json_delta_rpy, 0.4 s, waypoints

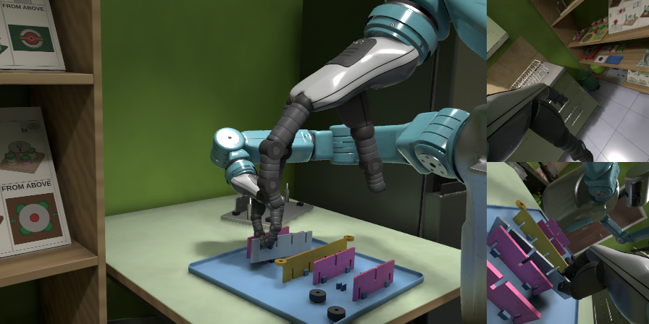R 350 -465 62, 13 28 -95, -34 92 22, 0, tips 15 39 124, 22 52 126, 4 54 125. L 542 6 294, 0 0 -100, -100 0 0, 96, tips 15 12 123, 21 -106 124, 4 -106 125. Base. Camera 809 391 400, -42 -89 -18, -91 42 3

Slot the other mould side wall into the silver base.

{"right": {"position": {"x": -3.0, "y": -4.1, "z": 83.0}, "rotation": {"roll": 0.1, "pitch": 0.1, "yaw": -1.9}, "thumb": {"thumb_x": 1.2, "thumb_y": 15.1, "thumb_z": -5.9}, "index": {"index_x": -1.6, "index_y": -10.6, "index_z": -4.4}, "middle": {"middle_x": 0.3, "middle_y": -3.3, "middle_z": -1.5}}, "left": {"position": {"x": 0.0, "y": 0.1, "z": 0.0}}}
